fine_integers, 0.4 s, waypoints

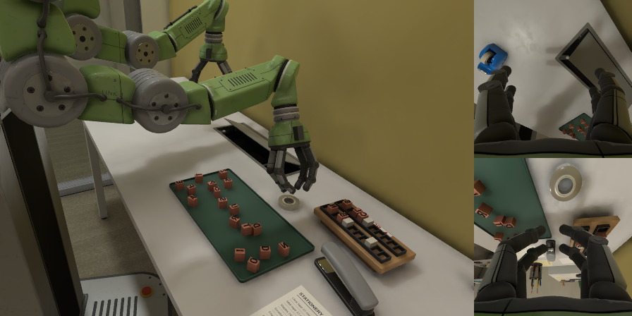R 521 -127 92, 9 -46 -89, 98 17 1, 20, tips 18 -18 147, 18 18 146, -18 18 147, -18 -18 147. L 409 422 162, 0 0 -100, 87 -50 0, 126, tips 18 74 147, 18 -74 147, -18 -74 147, -18 74 147. Base. Camera 233 -717 504, 21 85 -48, 98 -21 6
52068,-12711,9171,17603,20949,-4256,2018,1822,-1825,14681,1842,1793,14633,-1842,1789,14661,-1842,-1784,14657,40902,42186,16156,27221,15680,-37,12610,1842,7400,14658,1842,-7406,14655,-1842,-7406,14655,-1842,7407,14654,0,0,0

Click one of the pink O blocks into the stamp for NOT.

38073,-4855,7255,18796,20106,-4645,2013,1821,-1849,14700,1842,1810,14629,-1842,1793,14643,-1842,-1771,14663,40919,42167,16151,27225,15679,-17,12610,1842,7400,14657,1842,-7406,14654,-1842,-7406,14654,-1842,7408,14653,4,-5,0
